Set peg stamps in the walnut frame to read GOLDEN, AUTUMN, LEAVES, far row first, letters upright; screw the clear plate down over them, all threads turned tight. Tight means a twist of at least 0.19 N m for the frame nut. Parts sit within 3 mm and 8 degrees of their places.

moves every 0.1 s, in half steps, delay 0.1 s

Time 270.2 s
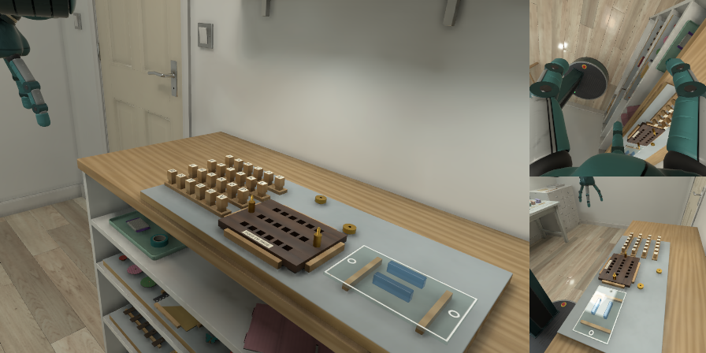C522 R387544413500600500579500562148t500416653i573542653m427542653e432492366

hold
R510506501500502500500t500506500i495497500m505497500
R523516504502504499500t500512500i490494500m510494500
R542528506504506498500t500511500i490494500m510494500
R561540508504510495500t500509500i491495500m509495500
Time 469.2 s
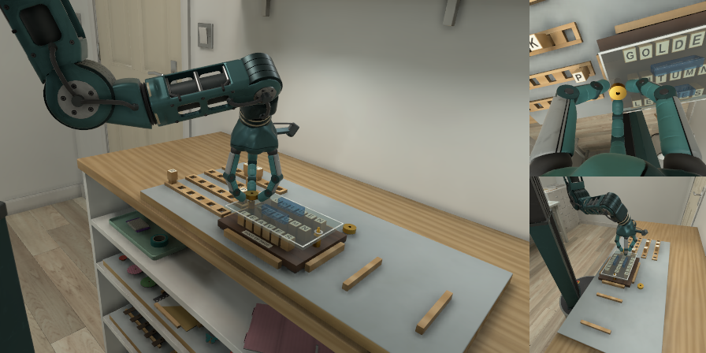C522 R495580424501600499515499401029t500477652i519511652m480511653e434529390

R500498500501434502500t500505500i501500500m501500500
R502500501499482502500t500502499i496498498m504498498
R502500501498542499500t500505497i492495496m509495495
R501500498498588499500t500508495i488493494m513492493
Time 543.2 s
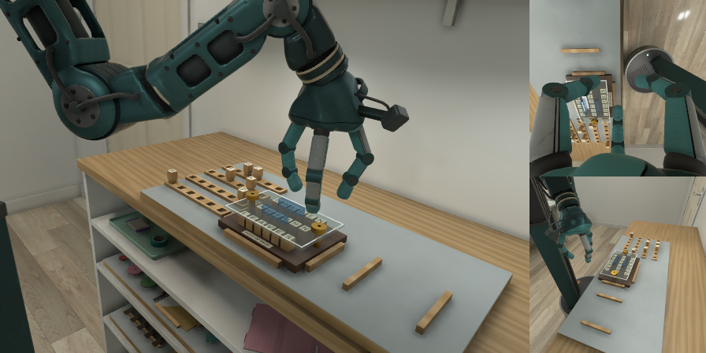C522 R518553368500600500403500475059t500462652i533519652m468519652e445528375

R501502504500492500500t500506500i495497500m504497500
R503504511500482500500t500511500i491495500m509495500
R506510521500474500500t500512500i490494500m510494500
R509514532500470500500t500504499i495497499m505497499
R512520543500468500500t500513495i484490493m516491493
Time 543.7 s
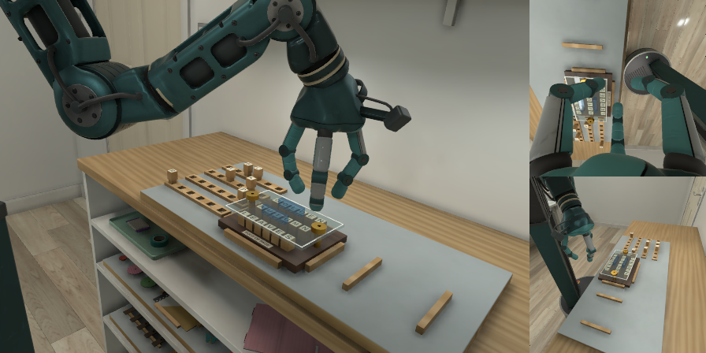C522 R519554370500600500407500465042t500471653i526515652m474515652e445528375

R514524552500466500500t500502500i498499500m502499500
R515528556500466500500t500508498i491495497m509495497
R515530561500466500500t500496503i505503504m495503504
R516534559500466500500i504502502
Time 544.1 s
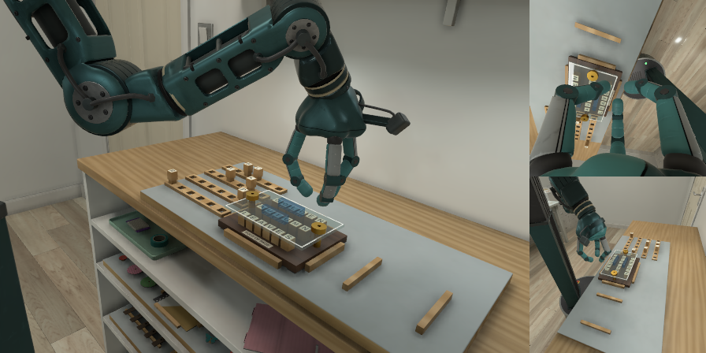C522 R522559380500600500418500443025t500478651i518510650m482510650e447527378

R515540555500466500500
R512546543502466499500
R509548532502468499500
R503546518500472500500
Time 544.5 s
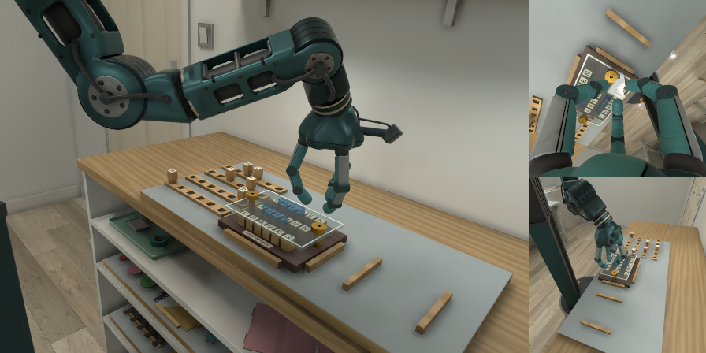C522 R525568392500600500435499424032t500476653i521512652m479512653e450526381

R500538508500480500500
R499526502501490498500
R501516498501496498500
hold
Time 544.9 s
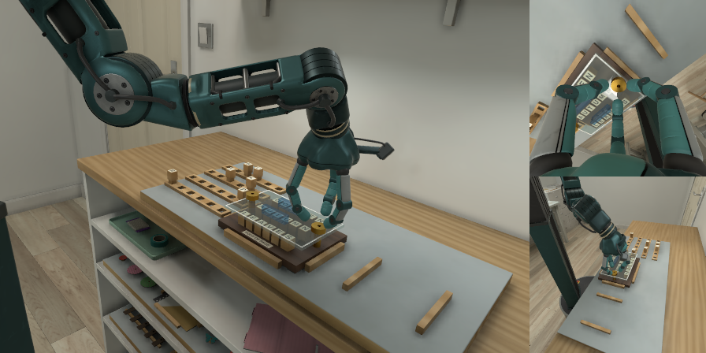C522 R526576394500600500447500415032t500476653i521512652m479512653e451525381

R500502500
hold
hold
R500508500
R500516500
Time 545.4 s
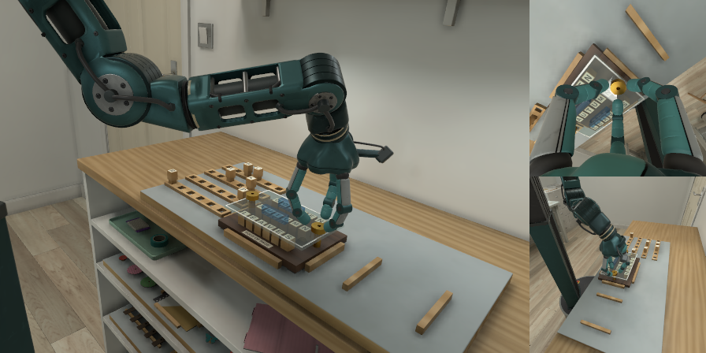C522 R526577394500600500448500415032t500476653i521512652m479512653e450525381

R500518500
R500512500
R498506499
hold
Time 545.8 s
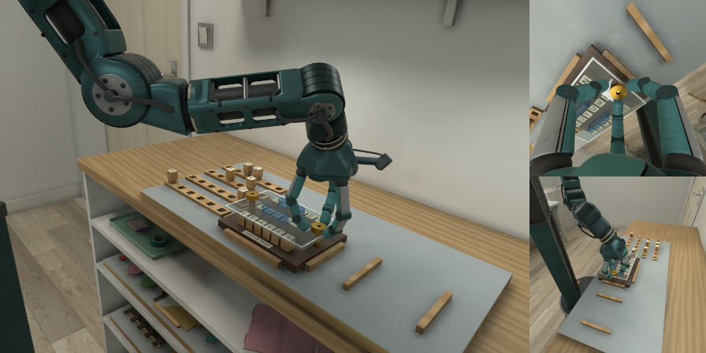C522 R526580394500600500448500415032t500476653i521512652m479512653e450525381

R500500500
Rt500503500i498499501m503498500
Rt500506500i496498501m505497500
Ri496498500
Rt500506500i495497500m505497500
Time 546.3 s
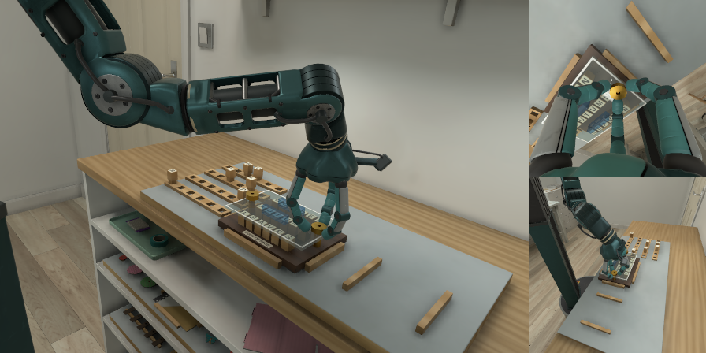C522 R526580394500600500448500415026t500479653i519511653m482511653e450525381

Rt500501499i494497499m501499499
Rt500511495i486492493m514492493
Rt500521488i474485482m526485482
Rt500522488i474485482m527484482
Rt500522488i473485481m528484481
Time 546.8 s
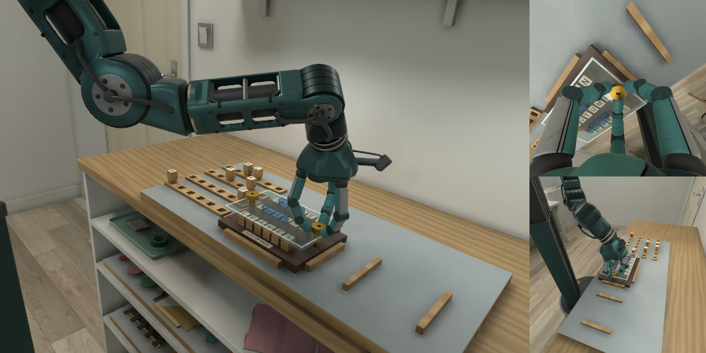C522 R526581394500600500448500415020t500482652i516509652m484509652e450525381

Rt500524486i470483478m530482478
Rt500527484i467481475m533481474
Rt500528483i466481473m534480473
R500498500500506500500
R500498500500532500500
R500498500500560500500
R498498499500574500500
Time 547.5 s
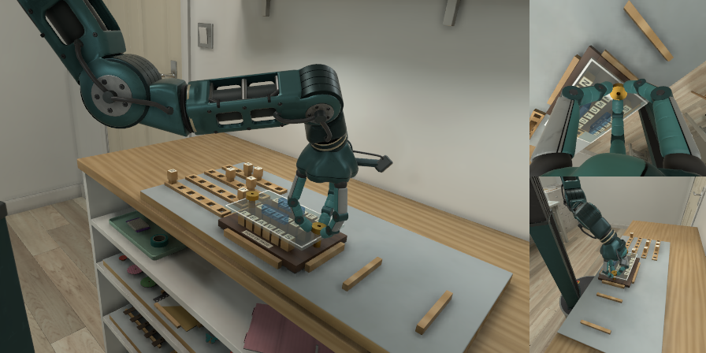C522 R526581394500600500441500419020t500483652i517510652m484509652e449526382

R496498499500576500500
R498498499501562498500
R498500499501546498500
R496500499500534500500t500525485i465480472
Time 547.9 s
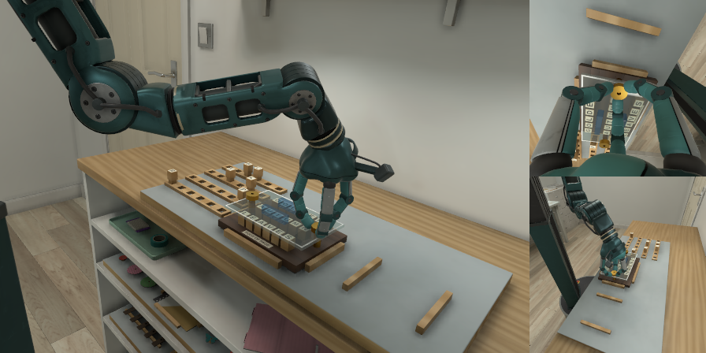C522 R526580395500600500409500458019t500485651i517510652m484509652e444529384

R492500498499524502500
R492500498499514502500
Rt500522486
hold
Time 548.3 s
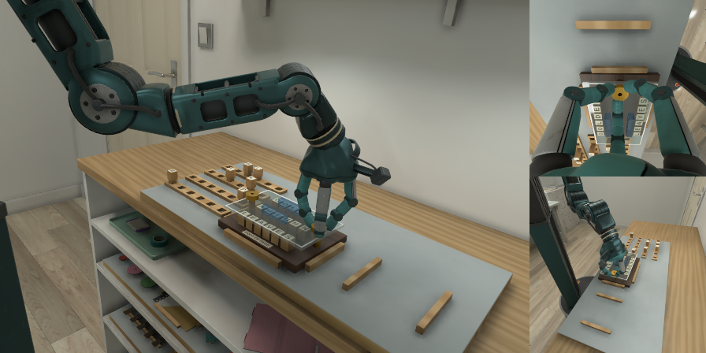C522 R527580394500600500404500474019t500486650i517510652m483510652e443529385

Ri465481473m536480472
Rt500517490i472485481m529484481
Rt500506497i490495495m511494495
Rt500499500i501500500m500500501
Rt500499500m499500500
